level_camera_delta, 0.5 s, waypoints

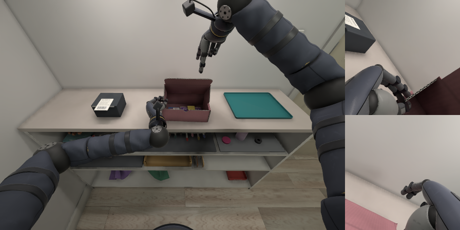R 111 196 515, -13 99 8, 10 -7 99, 91, tips 15 -6 124, 24 100 125, 6 100 126, -10 40 66, -22 39 60. L -40 358 490, 50 13 86, 87 -1 -50, 2, tips 15 -37 124, 23 -54 125, 6 -54 126, -10 -42 58, -22 -41 53. Base. Head -5 43. Camera 1270, 0 68 73, 100 0 0

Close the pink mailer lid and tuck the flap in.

R451537496491489484501t500500500i500501501m500500500r500500500l500500499 L500503500499500500498t499495499i499504498m500505498r500500499l501500499 B500500500
